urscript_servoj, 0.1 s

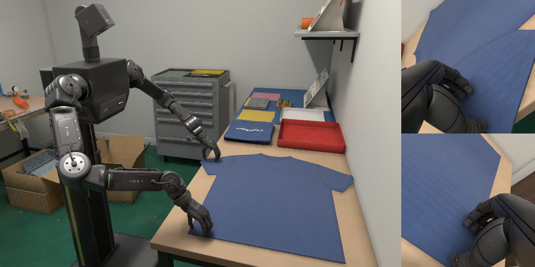R joints 35 40 -53 81 27 -50 42, 582 -251 816, 0 0 -100, 100 0 0, 40, tips 12 13 105, 18 65 105, 4 66 106, -10 66 102, -23 68 91. L joints 18 53 -48 106 19 -53 54, 474 260 817, 0 0 -100, -100 0 0, 40, tips 13 -13 105, 17 -65 105, 4 -66 105, -10 -66 102, -23 -68 92. Torso joints 797. Base. Camera 855 -1033 1496, -29 88 -37, 95 31 -2
servoj([0.6082, 0.6948, -0.9240, 1.4162, 0.4781, -0.8721, 0.7290]) # right
rq_move(129) # right
set_thumb([0.012, 0.013, 0.105]) # right
set_index([0.018, 0.065, 0.105]) # right
set_middle([0.004, 0.066, 0.106]) # right
set_ring([-0.010, 0.066, 0.102]) # right
set_little([-0.023, 0.068, 0.091]) # right
servoj([0.3067, 0.9306, -0.8417, 1.8473, 0.3289, -0.9213, 0.9421]) # left
rq_move(129) # left
set_thumb([0.013, -0.013, 0.105]) # left
set_index([0.017, -0.065, 0.105]) # left
set_middle([0.004, -0.066, 0.105]) # left
set_ring([-0.010, -0.066, 0.102]) # left
set_little([-0.023, -0.068, 0.092]) # left
set_torso([0.797])
set_base([0.000, 0.000, 0.0000])

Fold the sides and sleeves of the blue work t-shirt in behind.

servoj([0.6042, 0.6798, -0.9272, 1.3873, 0.4698, -0.8522, 0.7261]) # right
rq_move(128) # right
set_index([0.017, 0.066, 0.105]) # right
servoj([0.3025, 0.9194, -0.8449, 1.8238, 0.3190, -0.9049, 0.9401]) # left
rq_move(128) # left
set_little([-0.023, -0.069, 0.092]) # left
set_base([0.000, 0.000, -0.0001])
